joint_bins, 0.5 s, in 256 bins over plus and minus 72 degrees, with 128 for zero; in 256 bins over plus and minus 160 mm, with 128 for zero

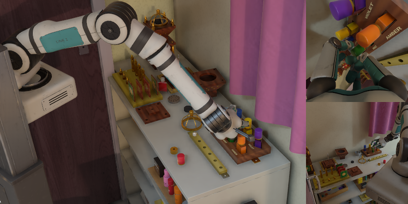R joints 63 64 77 -116 -55 -59, 512 -484 88, 69 27 -67, -53 82 -22, 31, tips 0 -26 146, -22 7 87, -9 -14 111, -16 22 147, -39 -13 146. Torso joints 766. Base. Camera -594 -1286 1115, 57 61 -55, 69 -72 -8

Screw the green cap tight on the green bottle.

128 128 128 128 128 128 30 128 137 128 128 128 128 128 128 128 134 120 128 128 128 128 128 128 128 128
